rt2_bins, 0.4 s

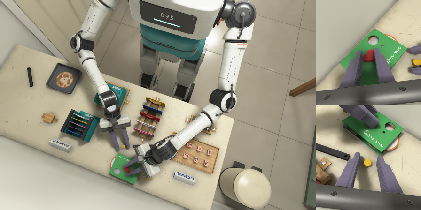R 609 -48 820, 61 39 -69, 53 -85 0, 39. L 699 16 842, 51 -52 -69, -71 -70 0, 26. Base. Camera 614 129 1789, -26 -9 -96, -33 94 0

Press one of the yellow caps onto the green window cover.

0 128 128 128 128 128 128 178 128 127 120 128 128 128 223 128 128 128
